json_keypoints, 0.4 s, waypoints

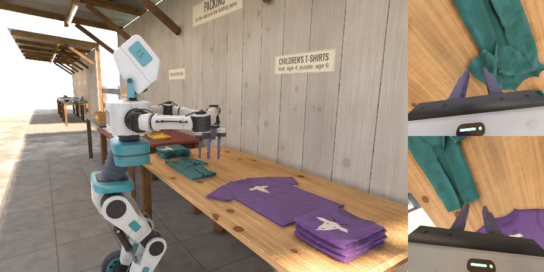R 458 -226 117, 0 -1 -100, 88 -47 1, 40. L 518 28 56, -7 3 -100, -93 35 8, 42. Base. Camera -250 -1566 506, 43 89 -18, 90 -43 0
{"right": {"points": [458.0, -225.5, 237.2, 432.0, -212.0, 117.0, 484.9, -240.2, 117.3]}, "left": {"points": [526.9, 24.1, 176.1, 489.3, 38.5, 58.8, 547.4, 16.9, 54.0]}, "base": [0.0, 0.0, 0.000]}

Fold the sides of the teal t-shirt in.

{"right": {"points": [458.0, -225.3, 237.2, 431.9, -211.8, 117.0, 484.9, -240.0, 117.4]}, "left": {"points": [532.1, 21.0, 135.2, 498.4, 34.8, 16.7, 555.6, 10.7, 13.9]}}
